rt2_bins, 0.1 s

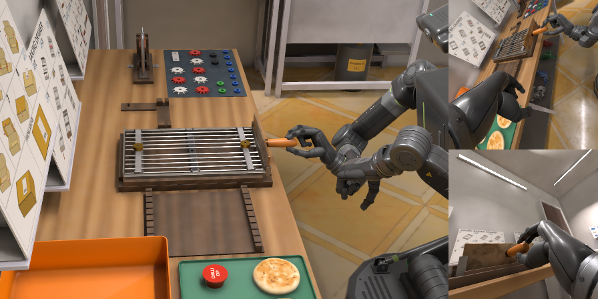R 526 -48 878, 100 1 0, 1 -51 86, 18, tips 14 30 124, 24 62 126, 6 63 125, -9 41 57, -21 40 52. L 470 342 971, 0 0 -100, -64 77 0, 21, tips 15 -21 124, 15 -72 126, 6 -44 74, -10 -40 66, -21 -39 60. Base. Camera 930 1404 1803, -12 -83 -54, -99 11 5

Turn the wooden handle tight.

0 128 128 128 170 128 128 247 128 128 128 128 128 128 128 128 128 128 128 128 128 128 128 128 128 128 128 128 128 197 128 128 128 128 128 128 128 128 128 128 128 128 128 128 128 128 128 128
